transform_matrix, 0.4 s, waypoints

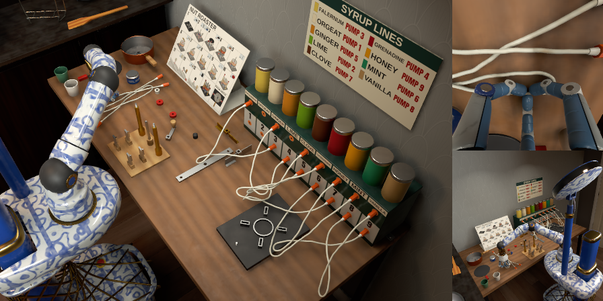R 398 462 0, 0 0 -100, -84 54 0, 7, tips 0 -11 133, 10 6 133, -10 6 133. Base. Camera -15 -992 1324, 38 53 -76, 81 -59 0
matrix: -0.541 -0.841 -0.001 0.398 -0.841 0.541 -0.003 0.462 0.003 -0.001 -1.000 0.000; gripper: 0.007; thumb: 0.000 -0.011 0.133; index: 0.010 0.006 0.133; middle: -0.010 0.006 0.133
base: 0.000 0.000 0.000

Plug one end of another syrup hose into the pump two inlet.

matrix: -0.541 -0.841 -0.001 0.398 -0.841 0.541 -0.004 0.462 0.004 -0.001 -1.000 -0.001; gripper: 0.000; thumb: 0.000 -0.008 0.132; index: 0.007 0.004 0.132; middle: -0.008 0.005 0.132
